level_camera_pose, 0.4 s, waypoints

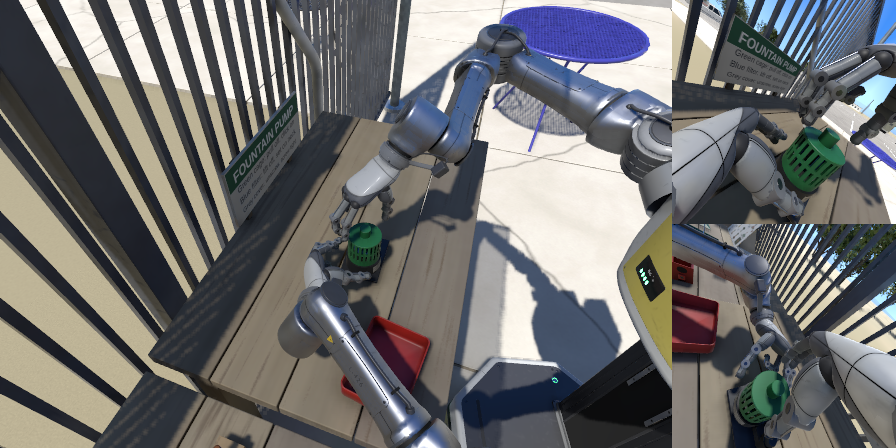R 55 588 535, 0 100 0, -90 0 -43, 88, tips 10 -1 134, 26 103 135, 6 104 135, -11 43 71. L 24 673 511, 72 40 57, 62 0 -79, 91, tips 10 3 134, 25 -103 138, 6 -106 135, -11 -43 71. Camera 729, -1 74 67, 100 1 0
R514647384500600500410500457088t500500500i500500500m500500500r500500500 L506668378572540557562500421091t500500500i500500500m500500500r500500500

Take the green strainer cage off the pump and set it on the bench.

R514655384500600500409500458079t500504500i499494501m500494500r500500501 L512673382572540557562500421091t500498499i500493498m500503500
